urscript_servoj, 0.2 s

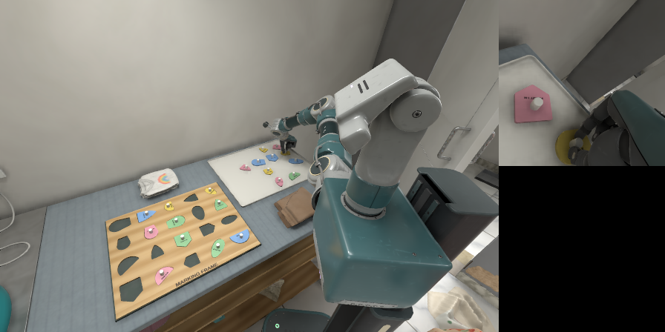R joints 43 104 -90 67 77 -58 108, 121 -808 26, -2 -1 -100, -64 -77 2, 2, tips 15 34 124, 16 58 126, 6 43 73, -10 40 65, -21 39 58. Torso joints 652. Base. Camera 246 315 735, 6 -80 -60, -100 -9 2
servoj([0.7510, 1.8184, -1.5740, 1.1620, 1.3414, -1.0132, 1.8820])
rq_move(251)
set_thumb([0.015, 0.034, 0.124])
set_index([0.016, 0.058, 0.126])
set_middle([0.006, 0.043, 0.073])
set_ring([-0.010, 0.040, 0.065])
set_little([-0.021, 0.039, 0.058])
set_torso([0.652])
set_base([0.000, 0.000, 0.0000])

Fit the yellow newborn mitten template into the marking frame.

servoj([0.7548, 1.8405, -1.5487, 1.1774, 1.3366, -1.0370, 1.8678])
rq_move(255)
set_thumb([0.015, 0.043, 0.122])
set_index([0.017, 0.050, 0.124])
set_middle([0.006, 0.043, 0.070])
set_ring([-0.010, 0.040, 0.062])
set_little([-0.021, 0.039, 0.056])
set_base([0.000, 0.000, 0.0002])
